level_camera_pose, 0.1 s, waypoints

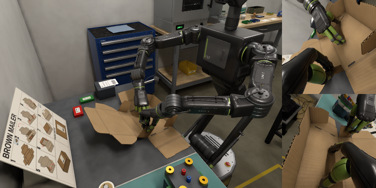R 1 674 798, 0 100 -6, 17 -6 -98, 96, tips 15 -17 119, 24 106 124, 8 106 125, -10 40 66, -21 39 59. L 11 618 625, -28 94 -17, 55 2 -83, 0, tips 14 -40 124, 23 -52 125, 6 -53 124, -10 -42 56, -22 -41 51. Base. Camera 687, -2 56 83, 100 3 0
R500668450500600494517494402096t500500500i500500500m500500500r500500500l500500500 L503655406472594483555502417000t500500500i500500500m500500500r500500500l500500500 B500500500

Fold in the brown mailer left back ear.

R500672451500600499516499401096t500501501i500499500m497497502r500501500l501500500 L507655409472595484555502417000t506470485i496514493m499513493r500499499l501501501
